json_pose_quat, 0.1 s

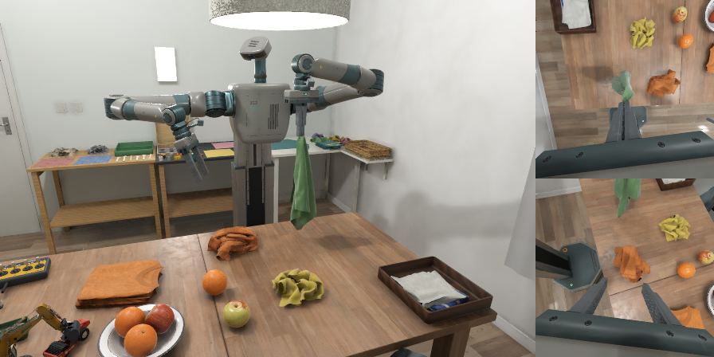R 406 -357 302, 16 34 -93, 91 -41 0, 80. L 508 27 472, 1 -1 -100, 10 -100 1, 1. Base. Camera 1697 -491 712, -90 29 -32, 31 95 0
{"right": {"position": [0.406, -0.357, 0.302], "rotation": [0.102, -0.824, -0.533, -0.162], "gripper": 0.080}, "left": {"position": [0.508, 0.027, 0.472], "rotation": [0.003, 0.999, 0.049, 0.003], "gripper": 0.001}, "base": [0.000, 0.000, 0.000]}

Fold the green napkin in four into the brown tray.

{"right": {"position": [0.408, -0.357, 0.302], "rotation": [0.103, -0.824, -0.533, -0.161]}, "left": {"position": [0.510, 0.027, 0.471], "rotation": [0.003, 0.999, 0.048, 0.002], "gripper": 0.000}, "base": [-0.017, 0.003, -0.014]}
